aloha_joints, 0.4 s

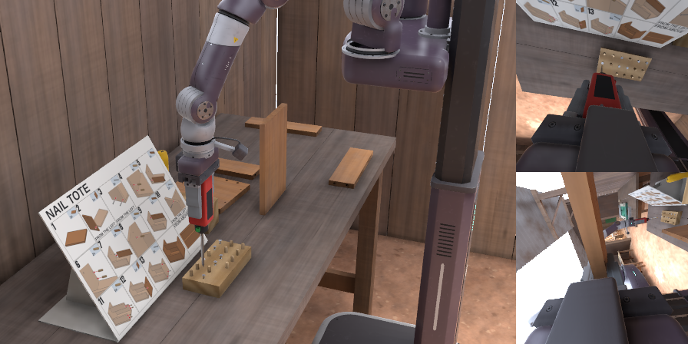R joints 30 17 48 77 -114 -107 124, 411 -166 1338, 1 100 -1, 0 -1 -100, 20. L joints 55 54 32 65 1 30 -56, 322 559 973, 0 -1 -100, -1 -100 1, 46. Torso joints 923. Base. Camera -262 1746 1663, 32 -85 -42, -93 -36 0
[0.959, 0.938, 0.560, 1.131, 0.011, 0.517, -0.978, 0.49, 0.529, 0.305, 0.835, 1.336, -1.997, -1.874, 2.171, 0.22, 0.923, 0.000, 0.000, 0.000]

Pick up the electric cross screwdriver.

[0.961, 0.984, 0.557, 1.099, 0.006, 0.496, -0.975, 0.38, 0.529, 0.306, 0.837, 1.336, -1.994, -1.879, 2.163, 0.00, 0.923, 0.000, 0.000, 0.000]
